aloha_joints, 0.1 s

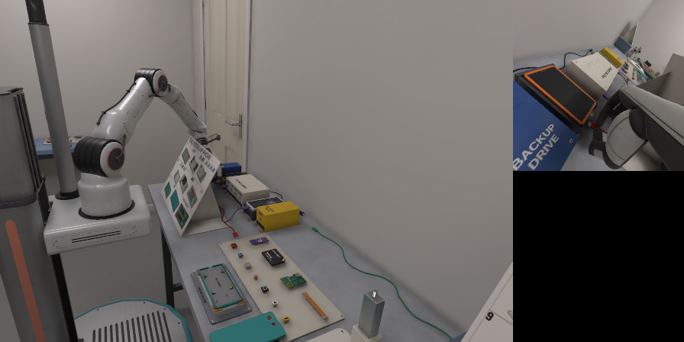R joints -46 47 83 -58 94 115, 530 314 19, 0 -3 -100, 12 -99 3, 0, tips 25 52 154, 27 80 156, 9 63 90, -14 60 80, -31 59 73. Torso joints 490. Base. Camera 96 -1029 590, 42 84 -33, 90 -44 4
[-0.806, 0.820, 1.454, -1.007, 1.637, 2.000, 0.00, 0.025, 0.052, 0.154, 0.027, 0.080, 0.156, 0.009, 0.063, 0.090, -0.014, 0.060, 0.080, -0.031, 0.059, 0.073, 0.490, 0.000, 0.000, 0.000]

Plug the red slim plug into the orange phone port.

[-0.816, 0.797, 1.475, -1.005, 1.647, 2.001, 0.00, 0.026, 0.062, 0.149, 0.028, 0.070, 0.151, 0.009, 0.063, 0.089, -0.015, 0.061, 0.079, -0.030, 0.059, 0.073, 0.490, 0.000, 0.000, 0.000]
